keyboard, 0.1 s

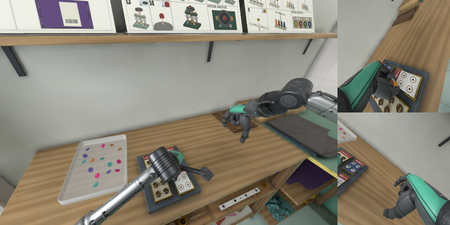R 241 321 372, 1 100 0, -36 0 93, 49, tips 15 3 125, 15 91 125, 6 43 74, -10 40 66, -22 39 60. L 32 466 293, -1 100 0, -25 0 -97, 6, tips 15 -32 124, 16 -62 126, 6 -44 70, -10 -41 62, -22 -40 56. Base. Head -6 26. Camera 522, 1 54 84, 100 -1 0

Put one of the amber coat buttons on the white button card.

L> d1 f3 s1 x6
